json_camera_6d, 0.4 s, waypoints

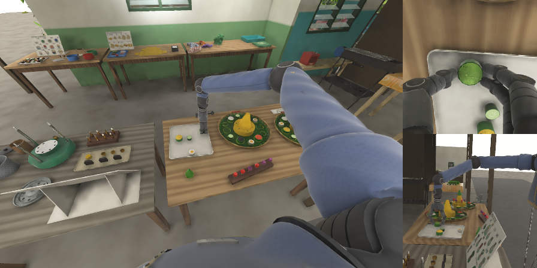R 9 -40 1071, 0 69 72, 14 71 -69, 45, tips 0 -35 176, 15 33 178, -15 32 178. Base. Camera 1557, 0 -69 -72
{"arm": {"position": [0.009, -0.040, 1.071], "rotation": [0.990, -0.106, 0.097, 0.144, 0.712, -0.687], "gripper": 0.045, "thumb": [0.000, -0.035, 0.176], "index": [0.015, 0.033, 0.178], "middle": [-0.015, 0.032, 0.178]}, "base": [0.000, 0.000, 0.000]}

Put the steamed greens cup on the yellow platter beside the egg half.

{"arm": {"position": [0.029, -0.067, 1.031], "rotation": [0.992, -0.093, 0.086, 0.126, 0.713, -0.690], "gripper": 0.028, "thumb": [0.000, -0.024, 0.173], "index": [0.015, 0.024, 0.176], "middle": [-0.015, 0.022, 0.176]}, "base": [0.000, 0.000, 0.000]}
